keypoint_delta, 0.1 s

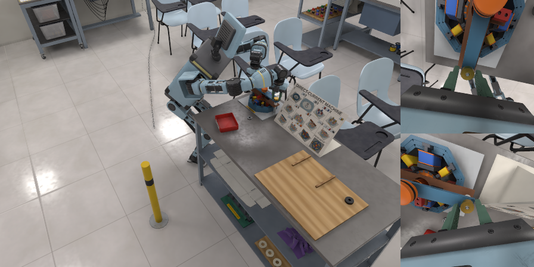R 469 1255 1715, 0 100 0, 87 0 -49, 37. L 340 1256 1930, 0 100 -1, -86 0 -52, 37. Base. Camera 1395, -3 67 74, 100 4 0

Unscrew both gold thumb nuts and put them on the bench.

R499500500520500519484500481 L501500500490500525506500475 B500500500
